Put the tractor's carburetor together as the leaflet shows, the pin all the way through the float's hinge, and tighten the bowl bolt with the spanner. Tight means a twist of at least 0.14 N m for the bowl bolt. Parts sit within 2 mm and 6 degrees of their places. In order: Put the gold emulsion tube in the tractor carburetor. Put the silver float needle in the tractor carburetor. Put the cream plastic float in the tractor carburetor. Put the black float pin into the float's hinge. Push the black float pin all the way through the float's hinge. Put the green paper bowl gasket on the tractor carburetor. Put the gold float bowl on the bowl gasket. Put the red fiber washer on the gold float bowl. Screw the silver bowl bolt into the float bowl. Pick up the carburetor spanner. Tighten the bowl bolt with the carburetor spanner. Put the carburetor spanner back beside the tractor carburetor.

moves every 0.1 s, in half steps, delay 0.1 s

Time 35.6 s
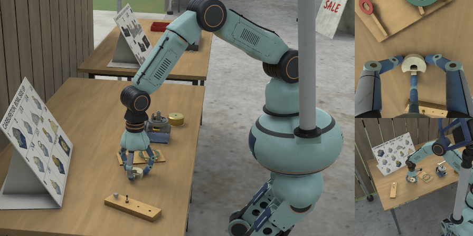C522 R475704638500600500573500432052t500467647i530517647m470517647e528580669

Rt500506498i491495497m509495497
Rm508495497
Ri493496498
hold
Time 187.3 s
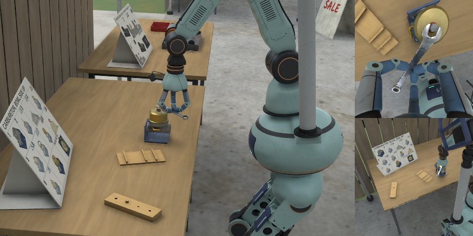C522 R506674697500600500579500562008t500481633i506505633m493505632e560544702

R505498527500464500500
R504498525500466500500
R504498525500466500500
R505500527500466500500
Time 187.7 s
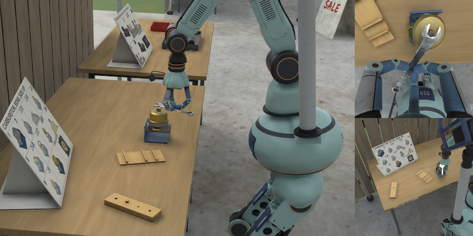C522 R507674703500600500559500581008t500481633i506505633m493505632e561543704

R507500525500464500500
R507500525500464500500
R505500524501466499500
R504498525501466499500
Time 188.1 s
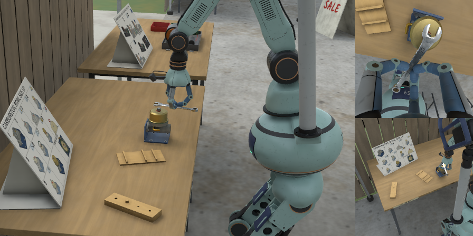C522 R508674709500600500535500594008t500481633i506505633m493505632e562543705

R504498525500466500500
R505500527500466500500
R507500525500464500500
R505498524500466500500
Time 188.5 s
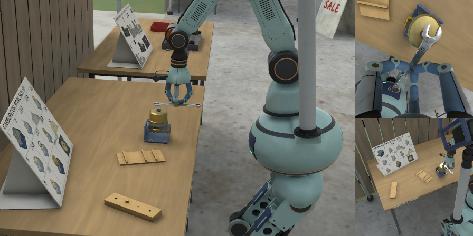C522 R509674714500600500510500600008t500481633i506505633m493505632e562543707

R504498525500466500500
R504500525500464500500
R504500525500464500500
R504500525500466500500
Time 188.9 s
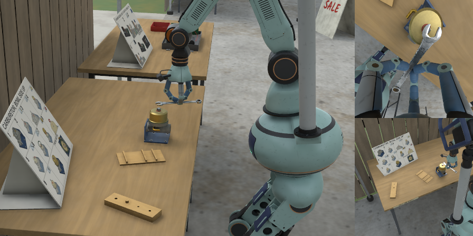C522 R510674720500600500482500598008t500481633i506505633m493505632e562543709

R505498524501470499500
R503498520501474499500
R502500510500484500500
hold
